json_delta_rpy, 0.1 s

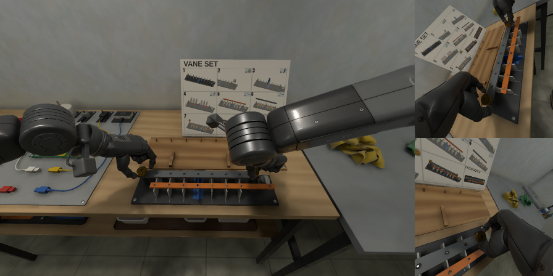R 437 -135 898, 1 0 -100, 66 -75 0, 9, tips 9 30 123, 16 63 125, 7 45 63, -10 42 56, -22 42 51. L 443 185 897, 0 0 -100, -67 74 0, 21, tips 16 -22 124, 15 -72 125, 6 -44 74, -10 -41 66, -22 -39 60. Base. Head 0 32. Camera 169 0 1265, 74 0 -67, 0 -100 0

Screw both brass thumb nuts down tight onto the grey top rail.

{"right": {"position": {"x": 0.4, "y": -0.2, "z": 0.1}, "rotation": {"roll": -0.1, "pitch": 0.0, "yaw": -3.3}, "grip": 0.00}}
